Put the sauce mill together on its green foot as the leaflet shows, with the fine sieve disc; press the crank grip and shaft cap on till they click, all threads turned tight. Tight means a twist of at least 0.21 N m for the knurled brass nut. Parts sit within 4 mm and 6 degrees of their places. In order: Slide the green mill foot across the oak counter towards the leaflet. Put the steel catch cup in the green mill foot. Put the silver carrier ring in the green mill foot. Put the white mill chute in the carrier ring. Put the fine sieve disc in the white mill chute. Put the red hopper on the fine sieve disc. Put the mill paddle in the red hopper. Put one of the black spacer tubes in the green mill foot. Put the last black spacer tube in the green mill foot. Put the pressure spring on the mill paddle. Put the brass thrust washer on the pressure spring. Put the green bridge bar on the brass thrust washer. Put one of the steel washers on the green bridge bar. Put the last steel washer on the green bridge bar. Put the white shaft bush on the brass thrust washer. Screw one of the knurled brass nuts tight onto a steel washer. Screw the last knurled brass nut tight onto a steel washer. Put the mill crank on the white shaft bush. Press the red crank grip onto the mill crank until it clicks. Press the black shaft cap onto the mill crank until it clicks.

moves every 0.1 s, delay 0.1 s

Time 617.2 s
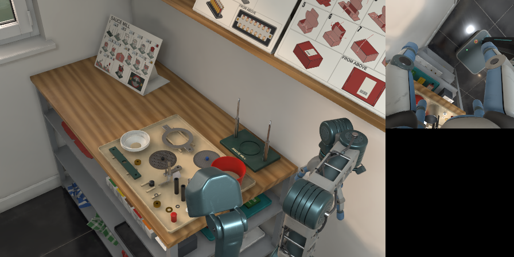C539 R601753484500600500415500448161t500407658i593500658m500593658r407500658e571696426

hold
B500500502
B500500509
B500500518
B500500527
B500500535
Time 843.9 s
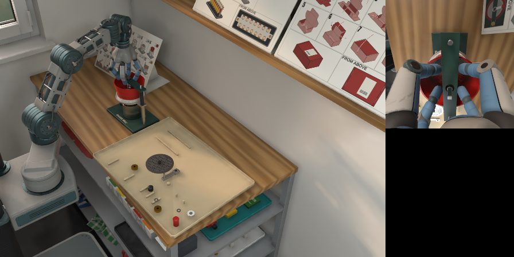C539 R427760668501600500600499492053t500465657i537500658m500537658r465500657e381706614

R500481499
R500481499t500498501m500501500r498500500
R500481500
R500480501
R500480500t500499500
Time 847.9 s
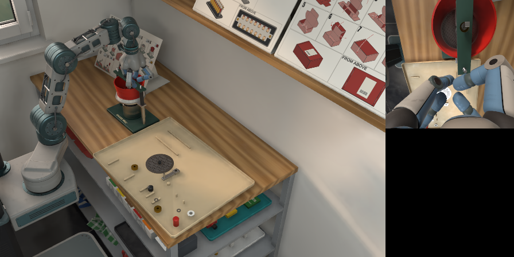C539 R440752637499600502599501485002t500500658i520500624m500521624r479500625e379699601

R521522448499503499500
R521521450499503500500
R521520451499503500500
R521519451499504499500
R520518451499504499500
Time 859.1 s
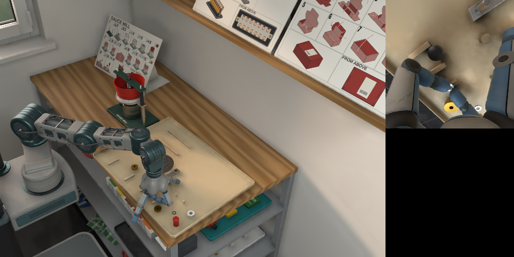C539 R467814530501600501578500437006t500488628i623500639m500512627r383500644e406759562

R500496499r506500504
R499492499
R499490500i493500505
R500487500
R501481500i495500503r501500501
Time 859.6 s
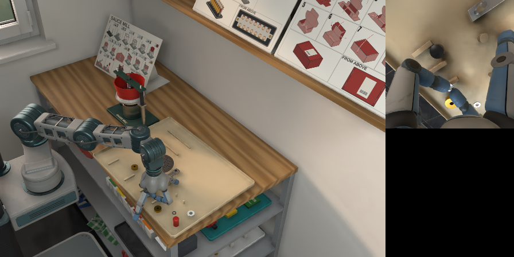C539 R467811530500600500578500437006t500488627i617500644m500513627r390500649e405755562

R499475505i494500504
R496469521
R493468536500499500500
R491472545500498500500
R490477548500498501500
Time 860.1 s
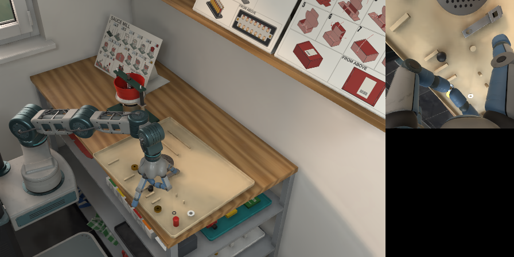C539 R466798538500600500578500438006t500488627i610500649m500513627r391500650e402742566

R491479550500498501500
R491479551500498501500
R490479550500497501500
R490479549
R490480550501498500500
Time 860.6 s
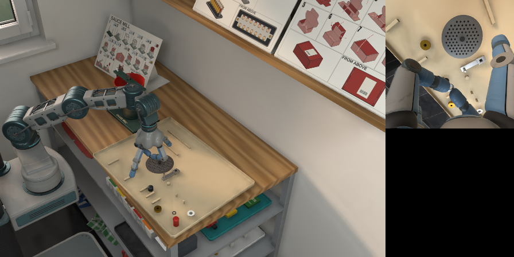C539 R461786564500600499581500441006t500488627i609500649m500513627r391500650e394729578

R491480550501498500500
R491479550500497500500
R491479550
R490479550500498501500
R490479549501498501500
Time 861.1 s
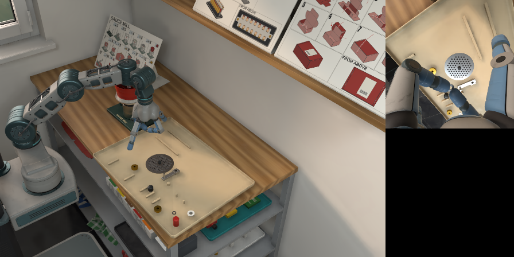C539 R456775591500600499583499444006t500488627i609500649m500513627r391500650e388719590

R491479549501497500500
R491479550
R491479550500498500500
R491479550500497501500
R491478550
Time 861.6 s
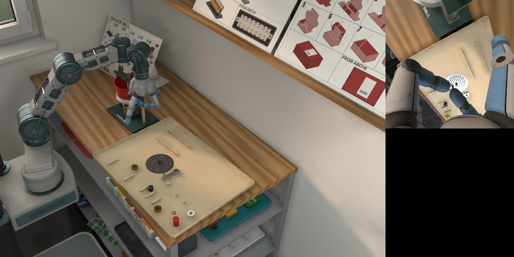C539 R450764617500600499585499447006t500488627i609500649m500513627r391500650e384707601

R492479547501498500500
R494483539
R495486531502498500500
R496487528e513494490
R496491524e512497493
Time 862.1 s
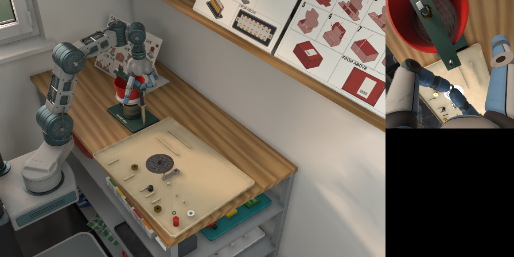C539 R446756639500600499587499450006t500488627i609500649m500512627r391500650e387699602

R499497517501499501500e506502506
R500501514e498508520
R499506507e492511522
R500506500e492508514
hold
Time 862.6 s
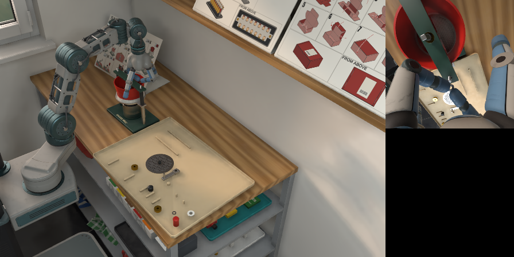C539 R445756647499600500587501452006t500488627i609500649m500512627r391500650e389700605

hold
R500502500
R500501500
hold
hold
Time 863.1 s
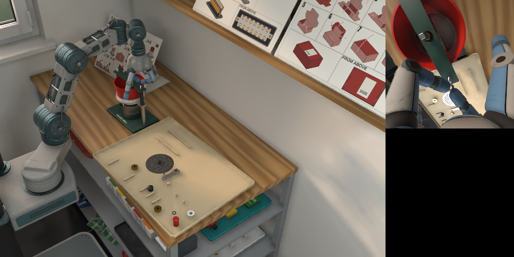C539 R445757647499600500587501452006t500488627i609500649m500512627r391500650e388701607

R500502500
R499504500
R499506501
R500507500
R500507500
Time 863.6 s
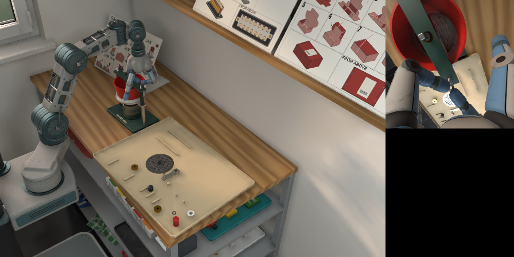C539 R445758647499600500587501451006t500488627i609500649m500512627r391500650e387703609

R500506500
R499506500
R500505499
hold
R500501500
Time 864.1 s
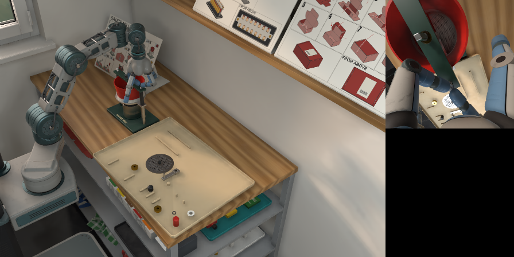C539 R444762647499600500587501452006t500488627i609500649m500512627r391500650e386706611

hold
hold
Rt500501499
Rt500501500m500499499
Rt500499500m500501500
Rt500497500m500503500
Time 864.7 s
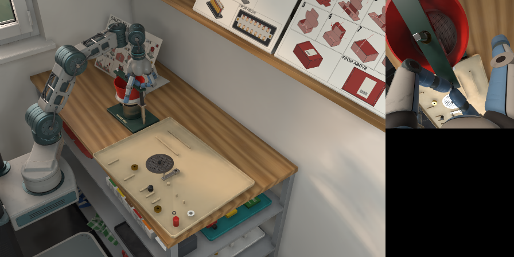C539 R444762647500600500587500452006t500488627i609500649m500512627r391500650e386706611

Rt500496500m500504500
hold
Ri507500495r493500495
Rt500499500i510500493r489500492
Ri511500492r488500491
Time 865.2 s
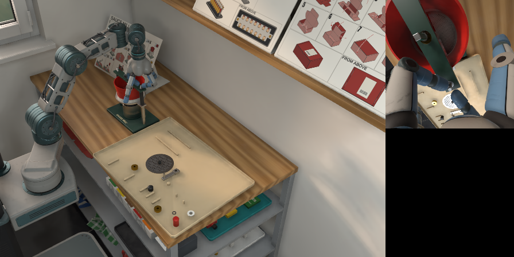C539 R444762647500600500587500452013t500484627i612500647m500516627r388500648e386706611

Ri509500493r491500493
Ri506500495r495500495
Rr497500497
Ri502500498
R500499500t500496500m500504500
R500494500t500492500m500508500r499500499
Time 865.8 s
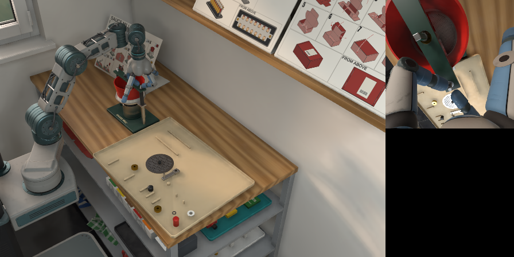C539 R444762647500600500587500452014t500483627i623500639m500516627r377500639e386706611

R500487500
R501483500
R501482499e513482476
R505489487500501500500e506489481
R510497470e495499494
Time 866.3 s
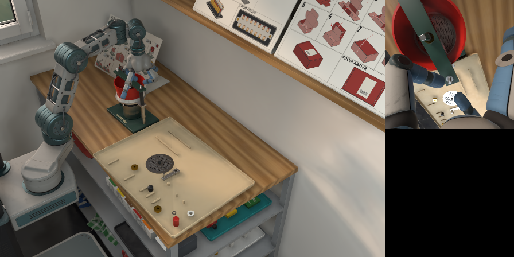C539 R444756647500600500587500452030t500476627i624500638m500524627r376500638e389699604

R511504462500502500500e490509506
R512513458500502500500e492514505
R514519453499503500500
R514521450499503500500
R515521449499503500500
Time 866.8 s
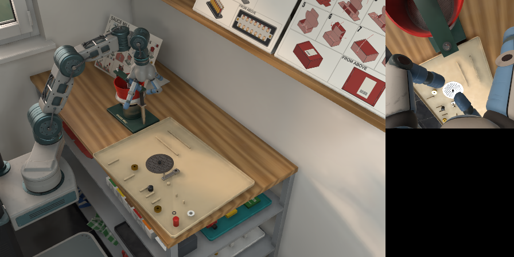C539 R451759628500600501586500448030t500475627i624500638m500524627r376500638e386704603

R515521449499503500500
R515521449499503500500
R515520450499503499500
R515519451
R515519450500503500500
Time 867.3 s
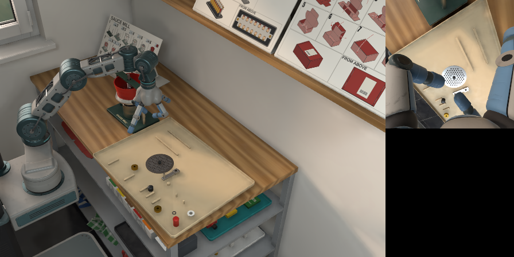C539 R459770601500600500583500444030t500475627i624500638m500524627r376500638e390714595

R515519450500503500500
R515519450499503500500
R515519451499503500500
R515519451500503500500
R515519451500503499500
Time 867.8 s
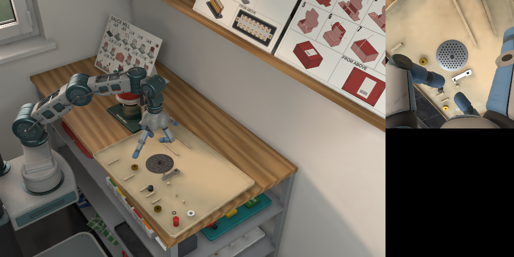C539 R467779575500600500580500440030t500475627i624500638m500524627r376500638e399723584

R515518451500503499500
R515518451
R516519450500503500500
R515519450499503499500
R515518451499503499500
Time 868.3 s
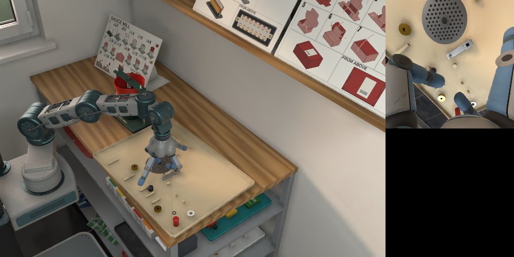C539 R475789549499600501577501436030t500475627i624500638m500524627r376500638e409733572

R515518451500503499500
R515519451500503500500
R514519454500502500500
R513519460500502499500
R508519472
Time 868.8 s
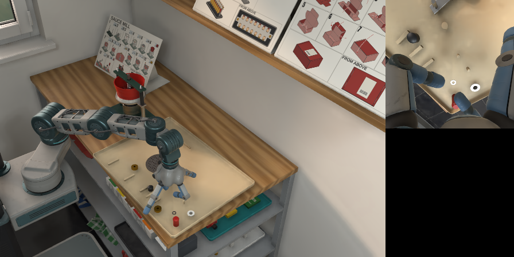C539 R483799523499600500574501433030t500475627i624500638m500524627r376500638e422742559

R503518488
R501512499
hold
R500501500
hold
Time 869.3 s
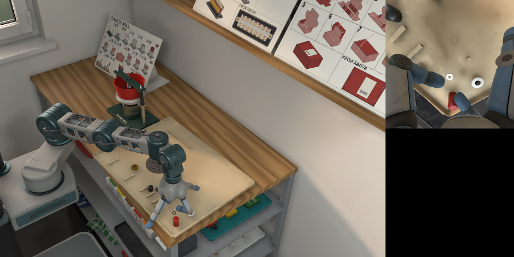C539 R485807516500600500573500432030t500475627i624500638m500524627r376500638e426751554

Rt500501500m500499500
R500505500t500505500m500495500
R500512500500501500500
R500517501t500505500m500495500
R500518501t500501500m500499500
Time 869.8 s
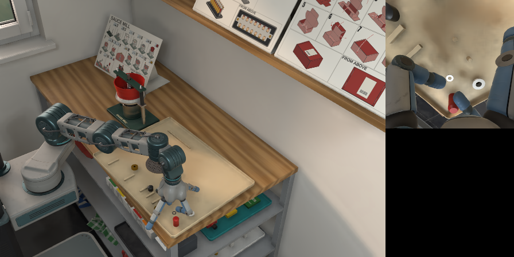C539 R485809516500600500573500431023t500479627i624500638m500521627r376500638e425754554

R500515500t500501499i498500502m500498499r501500501
R500512499t500500501i501500500m500500501r500500499
R500511500t500501499i498500502m500498499r501500500
R501513501t500502499i494500506m500497498r504500503
R501512501t500504497i493500506m500495496r506500505
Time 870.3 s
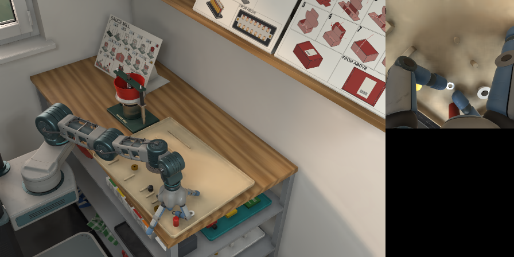C539 R485815516502600501573500431019t500481627i627500635m500519627r377500639e425763554

Ri493500507r506500505
R507502498498499499500t500495506i490500510m500501508r507500505 B500500500
R518502493493498497500r507500505
R518502493r507500505
R517502494m500502508r506500504
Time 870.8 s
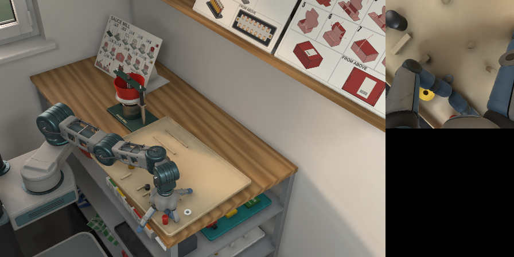C539 R475818520493598517568517429001t500491620i632500630m500511617r385500645e425766552

R517502494r506500504
Ri492500508m500503508r507500504
R516499494t500495506m500505508e504489503
R516492495t500494507m500506509e505482503
R515485495r500500501e504476504
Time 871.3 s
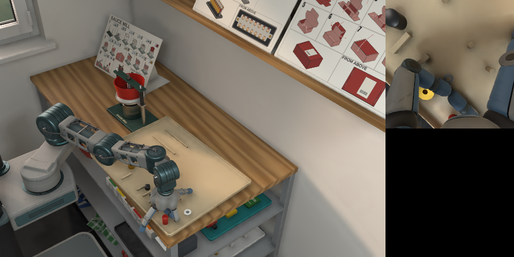C539 R475818520493598516569517429001t500489620i632500630m500509618r394500651e426766552

R514480494i492500508m500506508r495500498e503473503
R512482494i492500508r492500496e502476503
Rt500499501i498500502m500503503r483500488
hold
hold
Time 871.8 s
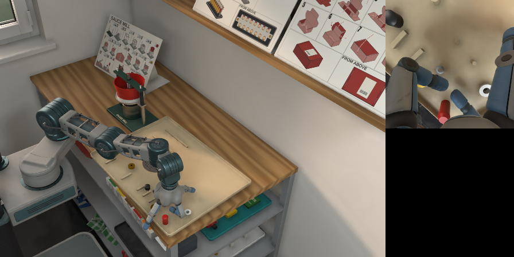C539 R480812518495599511570511429013t500484627i623500639m500516627r387500647e427758553

Rm500501500r495500495
hold
R500497500
R500490500e500488500
R499484500499500499500e500481501
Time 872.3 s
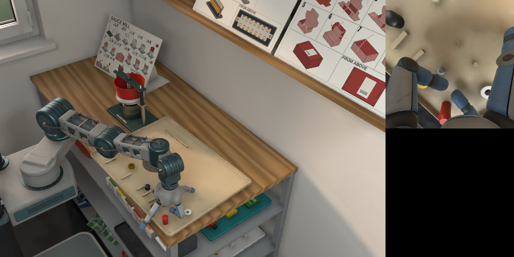C539 R479812519494599511570512429015t500484627i624500638m500517627r376500638e427757553

R499482501498500499500e500478505
R499480501496500498500e495477507
R500479500495500497500e491477508
R500480501494500497500e491479509
R500485501495500497500
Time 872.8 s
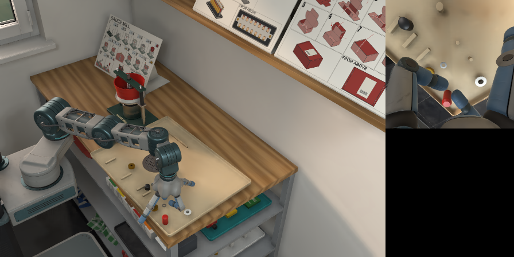C539 R479802519497600506570506429015t500484627i624500638m500517627r376500638e425746555

R500491501497500498500
R499496500
hold
hold
hold
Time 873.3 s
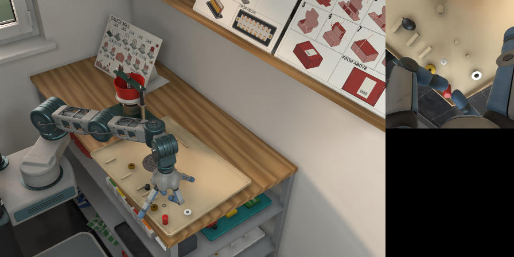C539 R479797519500600501570501429015t500484627i624500638m500517627r376500638e422742557

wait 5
R500500499
R500500497500501501500
R500501496500502502500
R500501494500503503500
R499501492500504504500
R499501490501504505500
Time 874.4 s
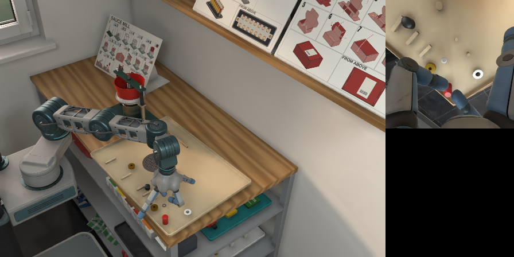C539 R479798517497600501568502427015t500484627i624500638m500517627r376500638e424739556

R498502488501505506500
R495502486501506507500
R492501485501507507500
R490501483502508507500e511477484
R487502483502508508500e511475480
